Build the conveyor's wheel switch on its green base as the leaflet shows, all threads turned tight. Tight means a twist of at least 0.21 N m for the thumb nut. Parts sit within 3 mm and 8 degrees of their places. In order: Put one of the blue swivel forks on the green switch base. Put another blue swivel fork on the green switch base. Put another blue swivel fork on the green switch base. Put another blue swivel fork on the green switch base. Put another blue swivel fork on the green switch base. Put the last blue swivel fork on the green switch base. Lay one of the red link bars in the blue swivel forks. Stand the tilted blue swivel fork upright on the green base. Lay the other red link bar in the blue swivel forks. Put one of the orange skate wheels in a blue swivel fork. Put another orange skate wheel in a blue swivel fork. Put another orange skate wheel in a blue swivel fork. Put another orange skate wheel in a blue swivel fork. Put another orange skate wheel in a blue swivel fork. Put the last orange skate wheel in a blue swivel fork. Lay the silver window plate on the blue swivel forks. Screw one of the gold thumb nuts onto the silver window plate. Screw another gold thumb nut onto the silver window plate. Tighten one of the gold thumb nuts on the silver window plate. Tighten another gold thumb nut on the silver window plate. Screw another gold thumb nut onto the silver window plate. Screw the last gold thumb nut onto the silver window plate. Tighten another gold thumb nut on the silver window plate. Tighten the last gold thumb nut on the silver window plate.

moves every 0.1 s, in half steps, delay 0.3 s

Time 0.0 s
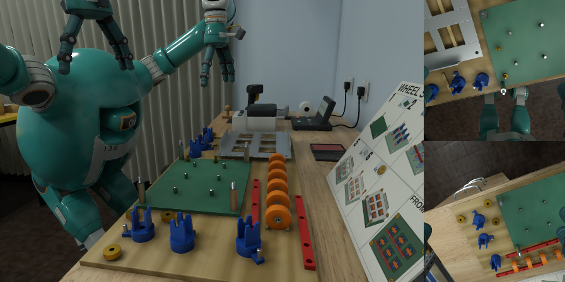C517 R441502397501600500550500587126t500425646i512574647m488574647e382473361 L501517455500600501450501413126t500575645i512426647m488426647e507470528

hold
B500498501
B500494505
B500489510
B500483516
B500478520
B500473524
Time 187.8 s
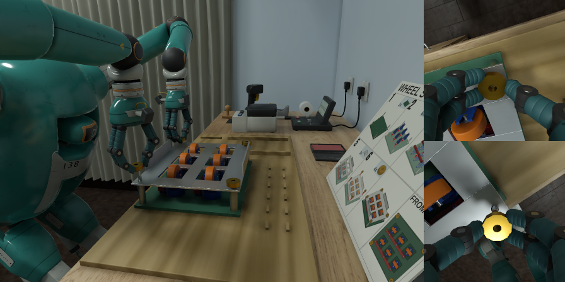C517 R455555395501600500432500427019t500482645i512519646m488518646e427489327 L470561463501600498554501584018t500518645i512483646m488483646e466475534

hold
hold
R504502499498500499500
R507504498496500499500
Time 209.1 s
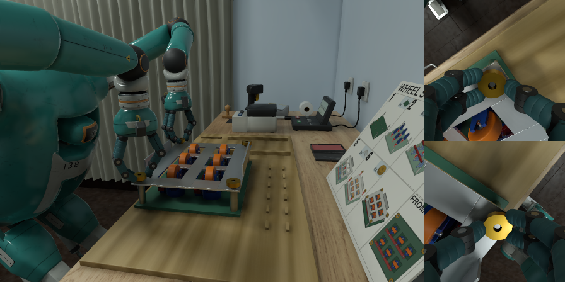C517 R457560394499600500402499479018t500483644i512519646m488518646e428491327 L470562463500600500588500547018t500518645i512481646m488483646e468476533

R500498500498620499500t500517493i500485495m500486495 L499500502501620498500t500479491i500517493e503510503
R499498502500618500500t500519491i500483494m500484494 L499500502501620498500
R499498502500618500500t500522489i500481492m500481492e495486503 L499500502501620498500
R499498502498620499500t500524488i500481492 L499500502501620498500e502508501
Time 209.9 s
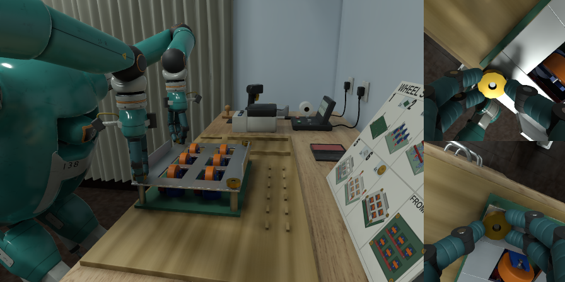C517 R457560393500600500489500599018t500483644i512518646m488517646e426487327 L470562462500600500537500407019t500518645i512481646m488483646e470481534

R501498504498618499500e500484506 L502500501501620498500
R501498504498620499500t500525487 L502500501500620500500
R503498505500620500500e501486509 L502500501500620500500e501508504
R503498505500618500500 L502500501501620498500
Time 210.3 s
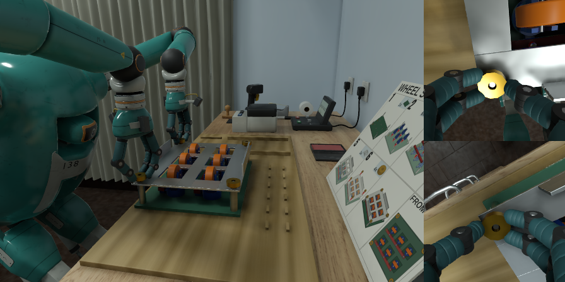C517 R456560393501600500578500563018t500482644i512518646m488517645e426484328 L469562463500600500442500419019t500518645i512481646m488483646e471484535

R503498505500620500500e501486509 L503500499499620497500e499506502
R505498504500620500500 L503500499500620500500
R505498504498618499500e501484509 L503500499500620500500
R505498504498618499500 L503500499500618500500
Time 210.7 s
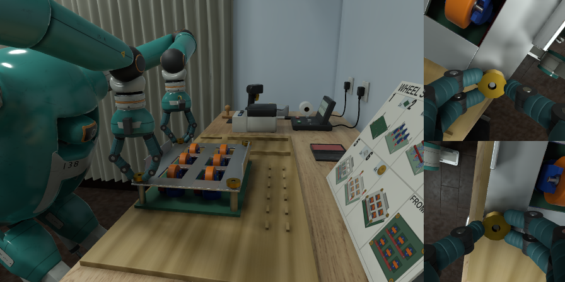C517 R456560394500600499598500479018t500482644i512517645m488517645e426481330 L469562463500600500400500494019t500518645i512481646m488483646e471486536

R505498504498620499500e500484508 L503500499500618500500e503506503
R506498502500616500500 L501500498500616500500t500480491m500513495
R506498502500596500500 L501500498500598500500
R504498501498570499500e498486506 L501500498500574500500
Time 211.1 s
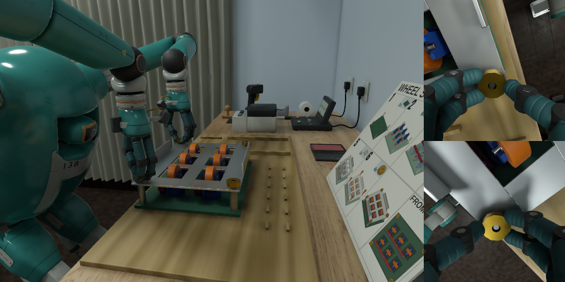C517 R456560394500600499545499411018t500482644i512518646m488517645e426478331 L470562464500600500433500574019t500518645i512481646m488483646e471488537

R504498499499538497500 L499500497500542500500
Rt500525487i500481492m500481492
R504498499500502500500
hold
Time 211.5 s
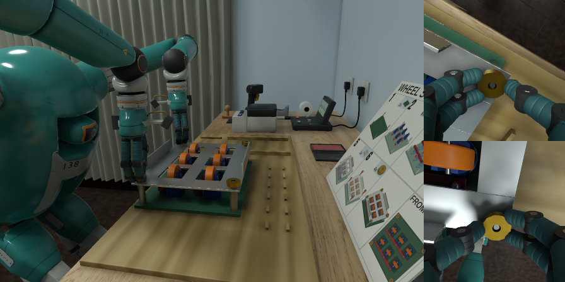C517 R456561395500600499493499400018t500483644i512518646m488517646e426476332 L470562464500600500482500598019t500518645i512481646m488483646e472490537

hold
Rt500519491i500486494m500485494 Lt500485494i500513496m500510497
R503498499500496500500t500507498i500495499m500495499 L499498497t500495498i500505499m500503499
R502496501500492500500t500499500i500501500m500501500 L499498497500494500500t500501500i500499500m500499500
R502498501501480498500t500498500i500502500m500502500 L499498497500480500500t500502500i500498500m500498500
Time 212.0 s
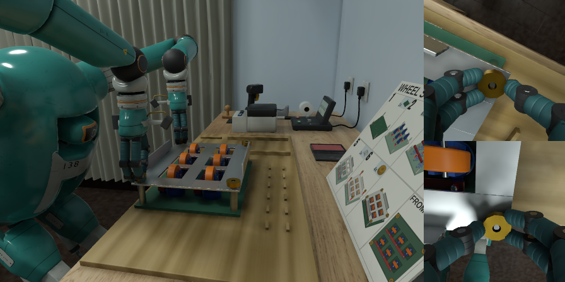C517 R456561394499600499492499400018t500483644i512518646m488517646e426476333 L470562463500600500483500599019t500518645i512481646m488483646e472490537

R502498501503446499500t500497500i500503500m500503500 L496498499500446500500t500502500i500497500m500497500e498490499
R503498499502412501500 L496500499498414499500t500503500i500496500m500496500
R501500498502392501500e502512494 L499500497498394499500i500498500e496488499
R498502499502384501500 L500500500499384502500
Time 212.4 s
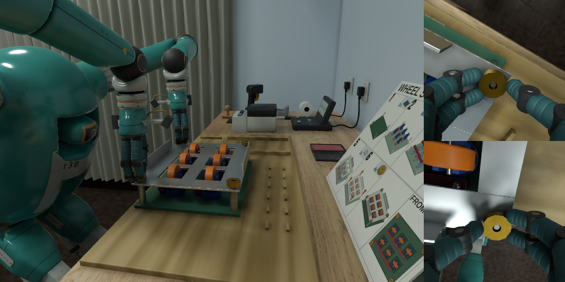C517 R456560395500600500511500401024t500480644i512521646m488521646e426477332 L470562463500600501464499593025t500522646i512479647m488480646e472489536

R496500499500380500500 L500500500499380502500t500502500m500498500e497488497
R498500499500380500500t500500499 L501500498499382502500i500499500
R498500499502382501500e500512494 L501500498498382499500
R501500498502382501500 L501500498500380500500t500501500m500499500
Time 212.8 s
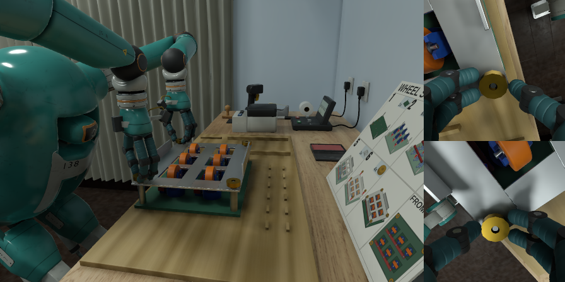C517 R456560394500600499582499442026t500478645i512522646m488522646e426480330 L470562463500600500407500536030t500524646i512477647m488478646e471487536

R501500498502380501500e498510493 L501500498500380500500e497486495
R501500498502380501500 L501500498500382500500
R501500498503380499500 L500500500498382499500e497490497
R503500499503382499500t500501500 L502500501497380501500
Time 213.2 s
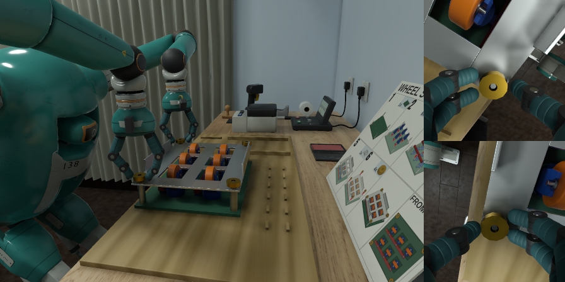C517 R456560394500600500596500527027t500478644i512522646m488522646e426483329 L470562463500600500413500450032t500525646i512476647m488476646e471485535

R502500501500382500500e501508496 L503500499499380502500e497486497
R502502501500380500500 L503500499499380502500
R502500501502380501500e503512497 L502498501500382500500
R502500501502382501500t500501500 L502500501500382500500
